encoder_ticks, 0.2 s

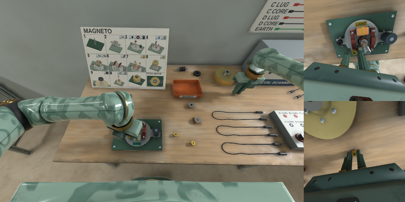R joints 77 47 -85 50 111 -88 -150, 562 -463 21, 0 0 -100, -2 -100 0, 15. L joints 63 31 -81 131 105 -127 -61, 305 89 71, 1 0 -100, -35 -94 0, 23. Torso joints 333. Base. Head 0 55. Camera 140 0 538, 57 0 -82, 0 -100 0
2920,2581,1083,2620,3311,1050,347,15,2759,2397,1127,3537,3246,607,1355,23,333,0,0,2048,2048,2675

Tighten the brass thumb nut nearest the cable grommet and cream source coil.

2921,2582,1083,2620,3311,1050,347,0,2790,2400,1097,3537,3237,643,1662,23,333,0,0,2048,2049,2674
